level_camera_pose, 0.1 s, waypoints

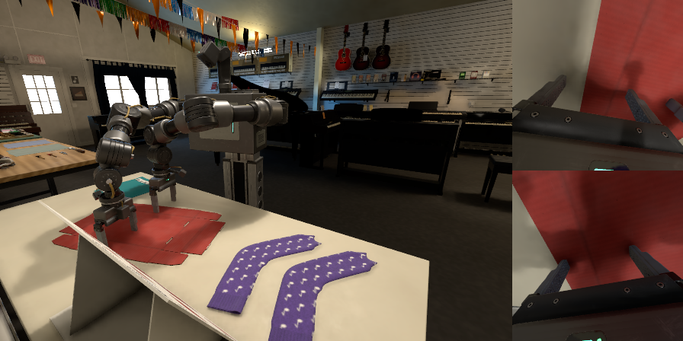R -455 440 684, -1 100 0, 28 0 96, 110. L -385 426 904, -1 100 -4, -25 -4 -97, 109. Base. Camera 1254, -1 30 95, 100 2 0
R386610421499600500528500596110 L404607476499600496475496403109 B500500500

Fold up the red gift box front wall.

R390613424500600502528498596110 L408607476499600496475496403109 B500500501
